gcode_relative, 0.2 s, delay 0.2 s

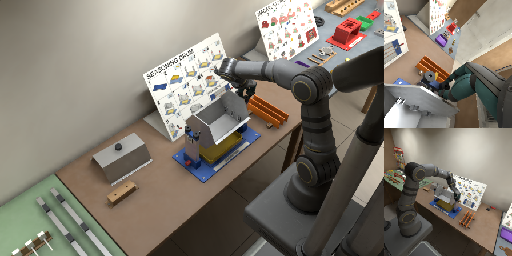R 449 -135 187, 1 0 -100, -19 -98 0, 9, tips 12 25 104, 13 54 105, 6 38 53. Base. Camera -169 741 1116, 50 -48 -72, -70 -72 -1

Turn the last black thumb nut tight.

G91 G1 X0.0 Y-0.9 Z0.0 A0.2 B0.1 C-11.7 S0.0
